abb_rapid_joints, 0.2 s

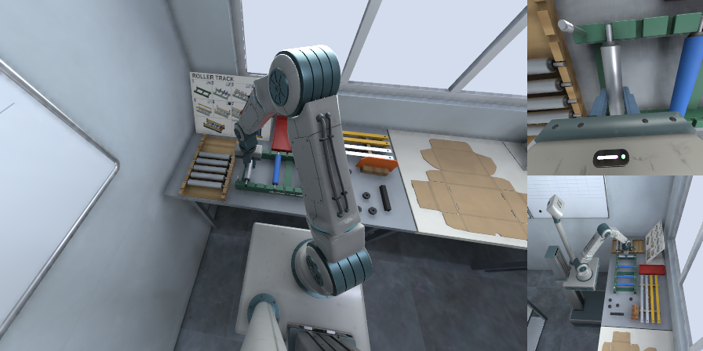R joints -29 39 9 110 -10 32 45, 448 288 60, 0 0 -100, 1 -100 0, 27. Torso joints 555. Base. Camera -9 160 731, 52 7 -85, 14 -99 0
MoveAbsJ [-29.2,38.6,9.2,109.8,-10.4,32.2,44.8], vmax, fine, tool0;
g_MoveTo 26.8;
Set_torso [554.6];
Set_base [0.0,0.0,0.0];

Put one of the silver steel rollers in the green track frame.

MoveAbsJ [-29.5,39.8,8.8,109.7,-10.7,31.1,45.1], vmax, fine, tool0;
g_MoveTo 0.0;
